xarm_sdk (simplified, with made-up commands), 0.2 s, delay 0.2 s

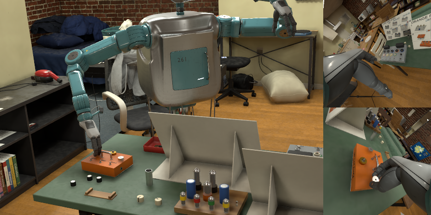R 278 -545 62, -1 1 -100, 100 -2 -1, 16, tips 17 32 124, 23 61 125, 6 64 126. L 415 315 492, 0 0 -100, -100 0 0, 96, tips 15 12 123, 21 -106 124, 4 -106 125. Base. Camera 1996 -954 807, -88 37 -31, 41 91 -6
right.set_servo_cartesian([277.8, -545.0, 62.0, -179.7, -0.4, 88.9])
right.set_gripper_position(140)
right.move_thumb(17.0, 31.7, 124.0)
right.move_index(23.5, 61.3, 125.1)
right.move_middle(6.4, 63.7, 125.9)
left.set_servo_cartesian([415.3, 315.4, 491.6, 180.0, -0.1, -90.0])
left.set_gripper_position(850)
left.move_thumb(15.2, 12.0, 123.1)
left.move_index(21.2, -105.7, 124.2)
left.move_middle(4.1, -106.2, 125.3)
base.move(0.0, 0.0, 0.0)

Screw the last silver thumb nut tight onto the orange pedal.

right.set_servo_cartesian([277.3, -546.3, 60.9, -180.1, 0.3, 53.8])
right.set_gripper_position(8)
right.move_thumb(15.1, 40.6, 121.9)
right.move_index(23.5, 57.4, 124.1)
right.move_middle(6.1, 55.2, 122.2)
left.set_servo_cartesian([414.9, 315.3, 491.7, 180.0, 0.0, -90.0])
